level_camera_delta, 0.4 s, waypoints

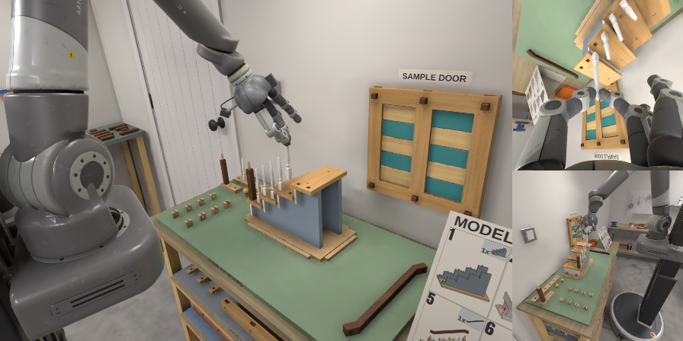R 43 289 857, 50 87 -1, 16 -8 98, 2, tips 0 -14 175, 30 94 177, 0 11 178, -30 94 177. Base. Camera 647, -4 41 91, 99 11 0

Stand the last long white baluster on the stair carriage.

R500534504500499500498t500511495i500500500m500483492r500500500
